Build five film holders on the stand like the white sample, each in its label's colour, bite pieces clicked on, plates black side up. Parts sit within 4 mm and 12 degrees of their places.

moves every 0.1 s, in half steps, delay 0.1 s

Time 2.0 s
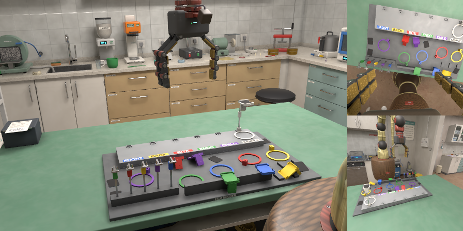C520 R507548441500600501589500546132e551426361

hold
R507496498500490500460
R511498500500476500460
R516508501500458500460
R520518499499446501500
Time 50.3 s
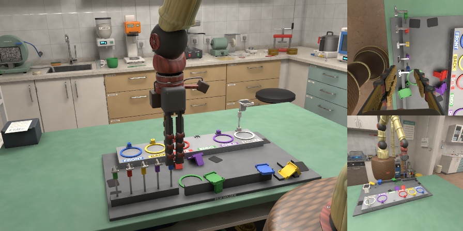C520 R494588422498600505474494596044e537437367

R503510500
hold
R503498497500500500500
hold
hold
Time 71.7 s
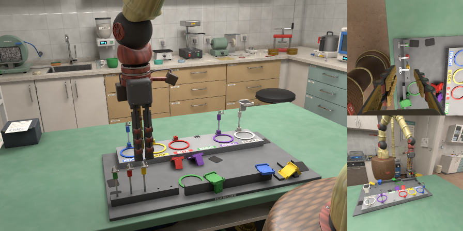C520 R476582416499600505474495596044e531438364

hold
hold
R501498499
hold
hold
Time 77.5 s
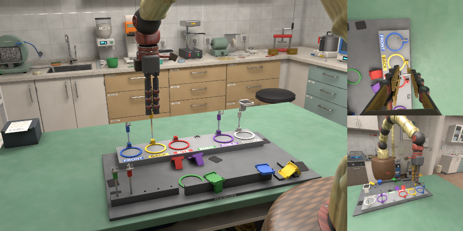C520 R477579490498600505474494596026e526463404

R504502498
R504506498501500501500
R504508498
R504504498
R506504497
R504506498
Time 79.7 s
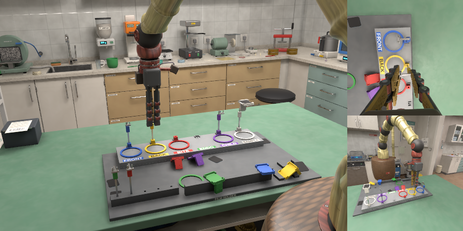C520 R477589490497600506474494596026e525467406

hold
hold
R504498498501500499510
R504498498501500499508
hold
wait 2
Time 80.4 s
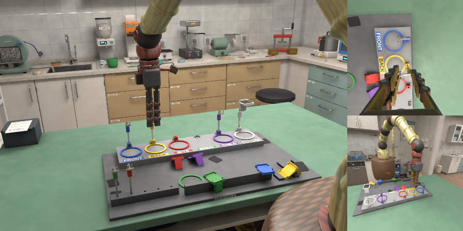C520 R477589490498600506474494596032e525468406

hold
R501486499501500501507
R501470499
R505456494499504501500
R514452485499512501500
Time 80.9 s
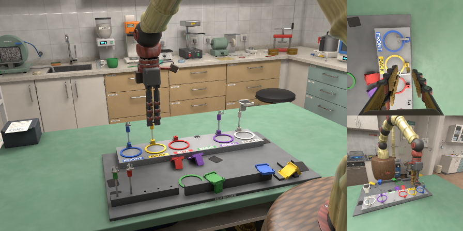C520 R477587490498600507474493596035e525466406

R527464468499528499486
R543484448499546499500
R554506430497558500500
R558520426497564500500
R558526426497566500500
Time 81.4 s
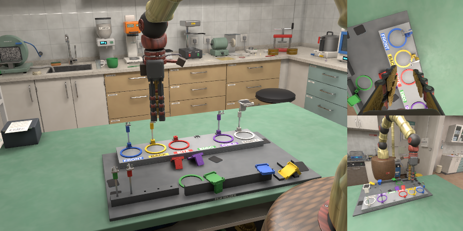C520 R486582479499600506508494600034e531455397

R557532427497564500500
R557536427496564502500
R557538427496564502500
R557540427496566502500
R557544427497566500500
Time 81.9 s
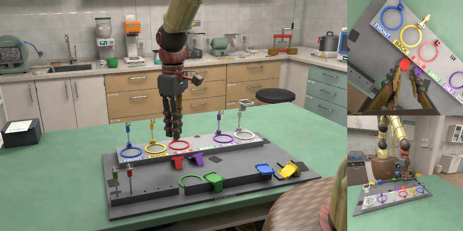C520 R500592461500600503560497580022e536450391

R557548427497564500500
R557554427499564501500
R553556434499558501500
R542556446499546501500
R529546466499530501500
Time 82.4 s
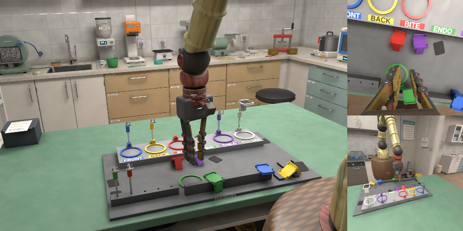C520 R513606444500600501593499537022e540451389

R514532483
R504516496500504500500
R501506499
hold
hold
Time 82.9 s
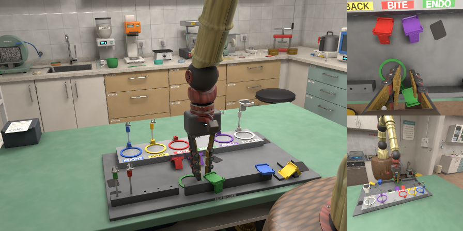C520 R515612441500600501596500528022e539454391

hold
hold
R501504499
R501510499
R503514500
R503512500500500500478
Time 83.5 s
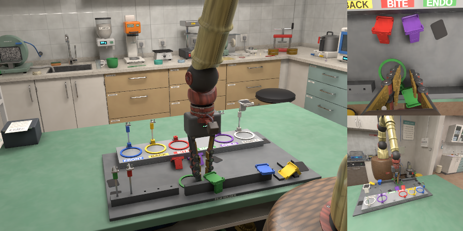C520 R515614441500600501596500528022e539455392

R503508500
hold
hold
R504504498
hold
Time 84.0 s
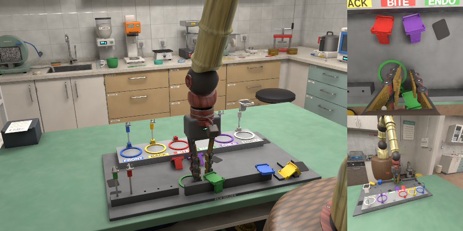C520 R515615441499600501596500528016e539456393

hold
hold
hold
hold
R504494498500500500527
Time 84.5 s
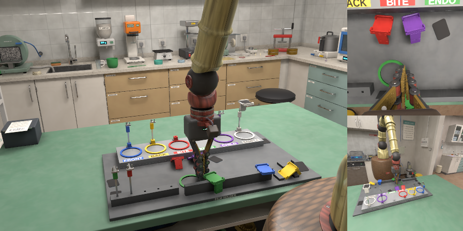C520 R515615441500600501596500528000e539456393

R503486497
R500486497
R496490496
hold
hold
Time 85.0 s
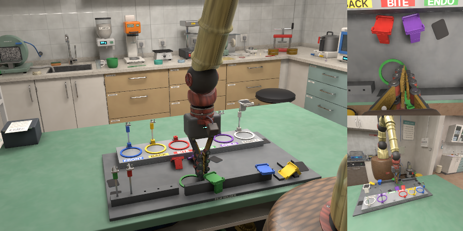C520 R515614440500600501596500528003e539455392

hold
hold
hold
hold
R503502500
R503506500500500500484
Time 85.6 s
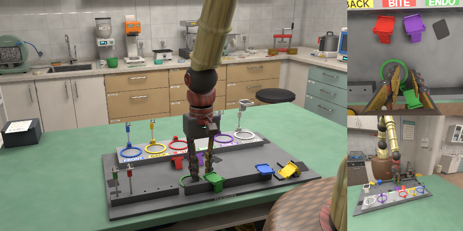C520 R515614440500600501596500528027e539455392

R501508499
hold
hold
R504498498
hold
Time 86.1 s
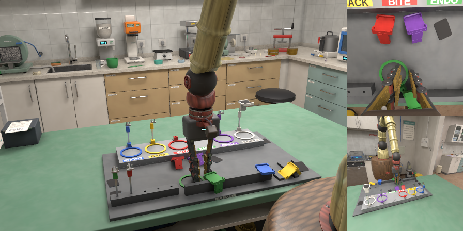C520 R514615440500600501596500528016e538456393

hold
hold
R503498500500500500496
hold
hold
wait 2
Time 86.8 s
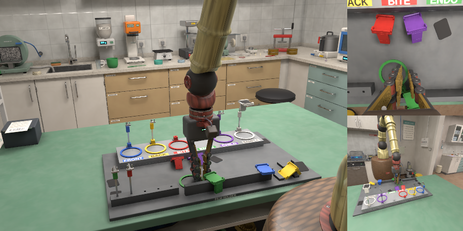C520 R515616440500600501596500528014e538456393

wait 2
R500496500500494500500
R496492504500484500500
R489492509500468500500
R484494515500454500500
R479498516500446500500
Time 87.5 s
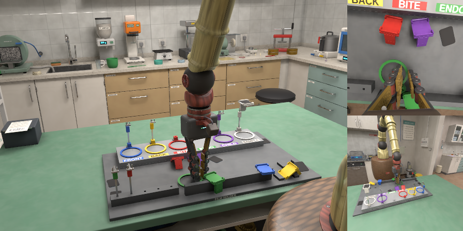C520 R512615442500600501589500546014e537456393

R479496516500444500500
R479496516501444501500
R481496518500444503500
R482496516499446501500
R482496516500452500500
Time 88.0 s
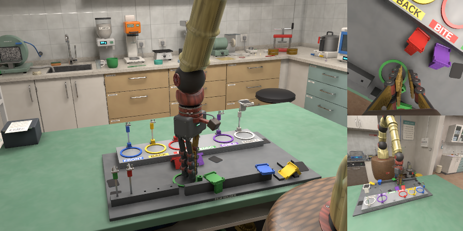C520 R507615447500600500556500583014e534459395

R488500510500464500500
R493502504501478501500
R499498501501490501500
hold
hold
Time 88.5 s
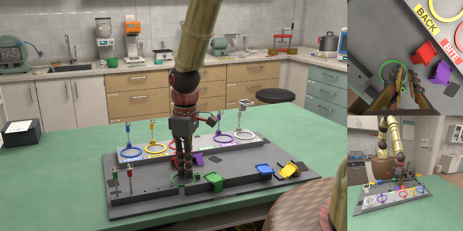C520 R504615448500600501540499592014e533460396

Re492504517
hold
hold
hold
hold
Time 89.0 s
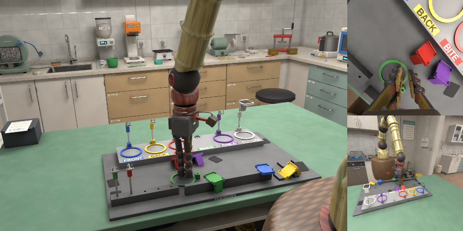C520 R504615448500600501540499592014e533459396

R503498500500500500512
R503498500
hold
hold
hold
hold
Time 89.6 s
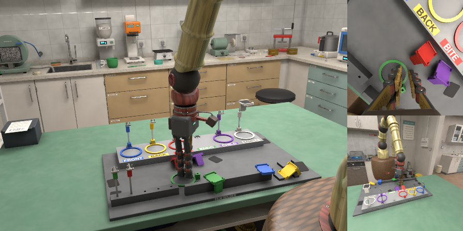C520 R504615449500600501540499592023e533459396

hold
hold
R503494497500500500504
R503486497500502500500
R504478498500508500500
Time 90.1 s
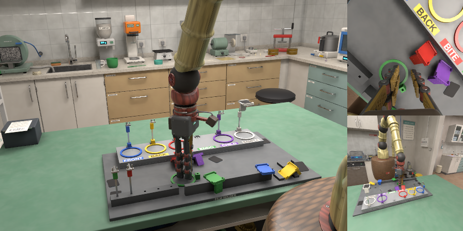C520 R504615448500600501541499591030e533459396

R508474494500526500500
R514474491500546500500
R517476488500558500500
R519480488500562500500
R519484488500562500500
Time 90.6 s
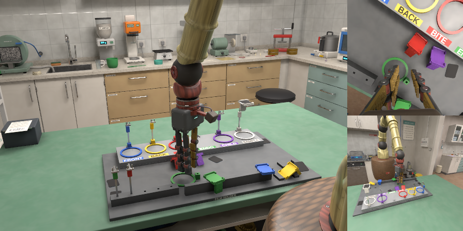C520 R507610447500600501568499574030e535455393

R518484489500562500500
R518486487500564500500
R518486487500562500500
R517490488500556500500
R514496491500546500500
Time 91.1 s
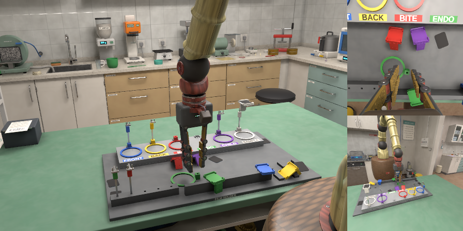C520 R511607444500600501597500523030e538451390

R510506493500530500500
R506512497
hold
R503502500
hold
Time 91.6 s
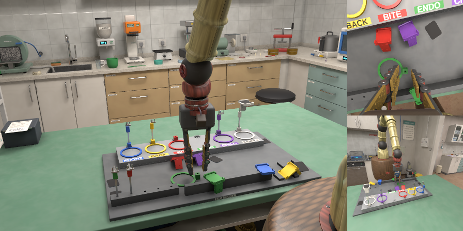C520 R512609443500600501599500510030e538452391

hold
hold
hold
R501508499
R503518500
R503522500
